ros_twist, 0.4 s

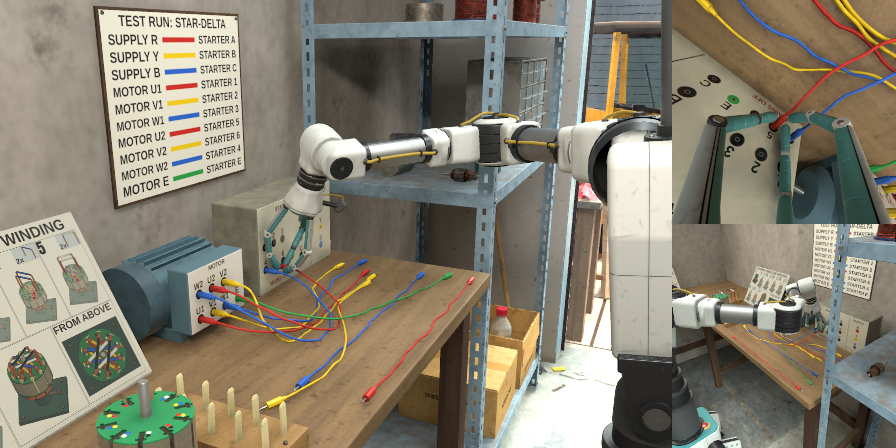R 741 -293 60, 36 -2 -93, -9 99 -5, 16, tips 0 -19 198, 12 7 198, -7 7 198. Base. Camera 74 900 533, 40 -88 -27, -91 -41 -1

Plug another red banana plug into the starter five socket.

twist: {linear: {x: -0.003, y: -0.002, z: 0.001}, angular: {x: 0.00, y: 0.00, z: 0.00}}
gripper: {position: 0.026}
thumb: {thumb_x: 0.000, thumb_y: 0.003, thumb_z: 0.003}
index: {index_x: 0.000, index_y: 0.000, index_z: 0.003}
middle: {middle_x: -0.019, middle_y: 0.004, middle_z: 0.005}
cmd_vel: {linear: {x: 0.000, y: 0.000}, angular: {z: 0.000}}
